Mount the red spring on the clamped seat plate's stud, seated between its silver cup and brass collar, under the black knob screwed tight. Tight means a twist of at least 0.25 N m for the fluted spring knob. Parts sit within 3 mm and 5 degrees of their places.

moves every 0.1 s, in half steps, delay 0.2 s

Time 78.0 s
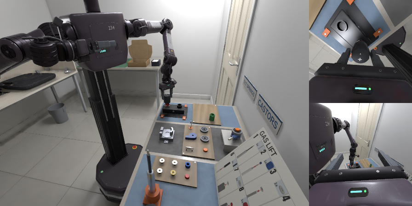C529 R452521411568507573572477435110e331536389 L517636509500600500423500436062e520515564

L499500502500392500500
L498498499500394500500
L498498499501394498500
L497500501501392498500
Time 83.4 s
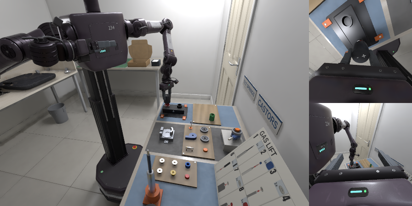C529 R452521411568507573572477435110e331536389 L517636509500600500414500448050e520515564

L498498499500574500500
L498498499500546500500
L498498499500534500500
L498498499500530500500
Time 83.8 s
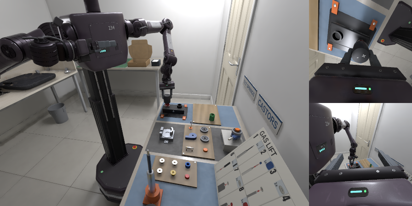C529 R452521411568507573573477435110e331536389 L517636509500600499400500502050e520515564

L498498499500530500500
L498498499500530500500
L497498501500530500500
L497498501500532500500
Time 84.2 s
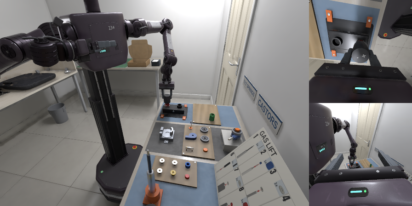C529 R452521411568507573572477435110e331536389 L517636509500600500403500525050e520515564

L497498501500532500500
L497498501500530500500
L497498501500526500500
L497498501500498500500
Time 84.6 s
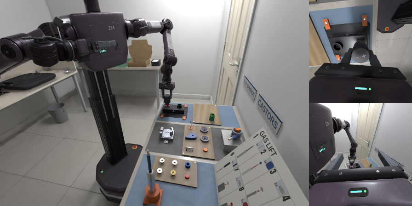C529 R452521411568507573572477435110e331536389 L517636509500600500411500546050e520515564

hold
hold
hold
hold
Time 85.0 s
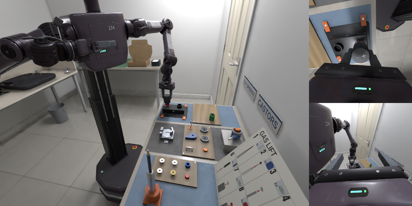C529 R452521411568507573572477435110e331536389 L517636509500600500411500545050e520515564

L497498501500494500523
hold
hold
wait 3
L500498500500500500508
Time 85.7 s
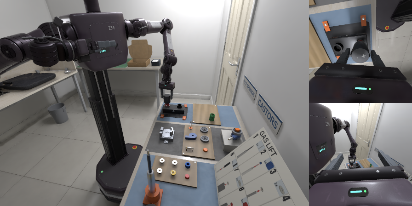C529 R452521411568507573572477435110e331536389 L517636509500600500410500543073e520515564

L500478500
L502450501501500498513
L513430501500500491500
L524422500498500484507
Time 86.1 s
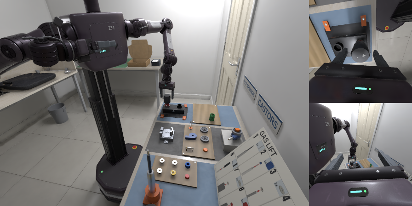C529 R452521411568507573573477435110e331536389 L517633509500600500410500543088e520510564

L529434498497500481500
L528454497499500482500
L518476499499500488500
hold
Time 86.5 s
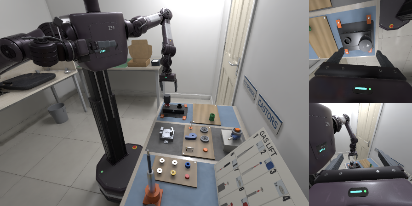C529 R451521411568507573572477435110e331536389 L523618508511599499411511543101e519496563

L501498503
hold
hold
hold
